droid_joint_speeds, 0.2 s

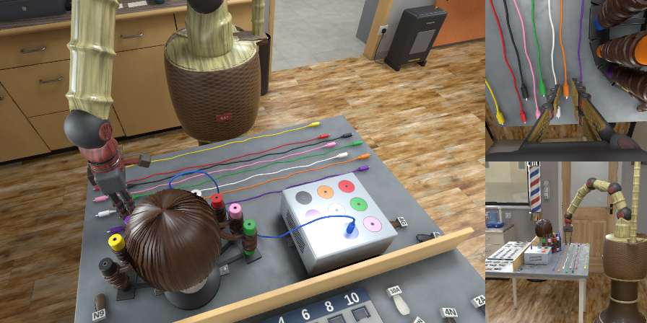R joints 31 27 41 75 -2 35 58, 552 -324 38, 0 -3 -100, 100 4 0, 22. Torso joints 232. Base. Camera 1037 -115 674, -66 14 -74, 23 97 -2

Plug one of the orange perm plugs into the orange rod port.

[0.00, 0.08, 0.02, -0.04, 0.00, -0.05, 0.01, 0.83, 0.000, 0.000, 0.000, 0.00]
